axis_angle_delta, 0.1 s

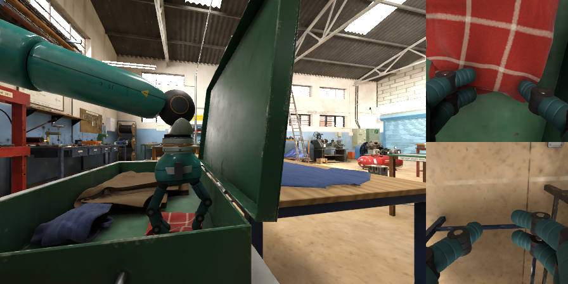R 242 -480 39, 1 0 -100, 0 100 0, 29, tips 0 -23 145, 12 22 147, -12 23 146. L 493 -20 33, 0 -3 -100, 0 -100 3, 42, tips 0 30 145, 12 -29 146, -12 -29 146. Base. Head -12 0. Camera 181 -19 201, 98 -21 0, -21 -98 0

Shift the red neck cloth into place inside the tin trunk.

right position: 0.0 0.0 0.0; gripper: 2.9; thumb: 0.0 0.1 0.0; index: 0.0 0.0 0.0; middle: 0.0 0.0 0.0
left position: 0.0 -0.1 -0.8; rotation: -0.78 -0.61 0.16 0.1; gripper: 4.2; thumb: 0.0 0.0 0.0; index: 0.0 0.0 0.0; middle: 0.0 0.0 0.0
base: 0.0 0.0 0.0
